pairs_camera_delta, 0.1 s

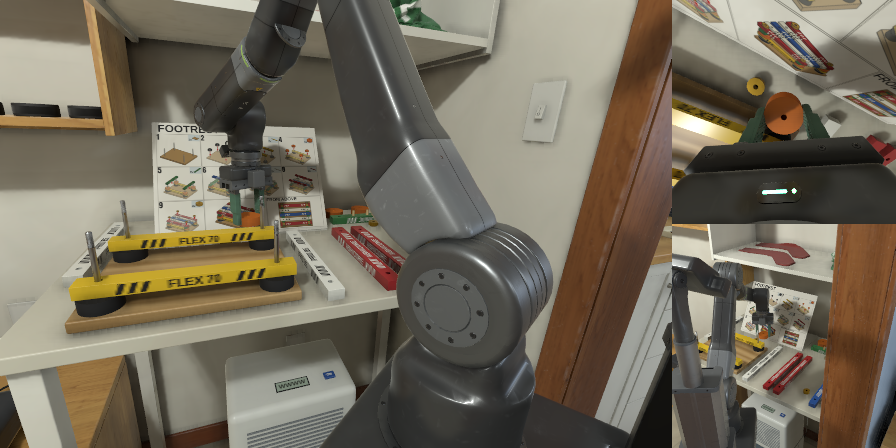R -205 -16 755, -4 95 30, 62 -21 76, 51. Base. Camera 286, 4 -95 -30

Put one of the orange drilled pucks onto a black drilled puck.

position x=-4 y=-35 z=-38 rotation rx=+0.1 ry=-3.3 rz=-1.1 grip=-9 | base forward=+0 left=+0 turn_left=+0.0
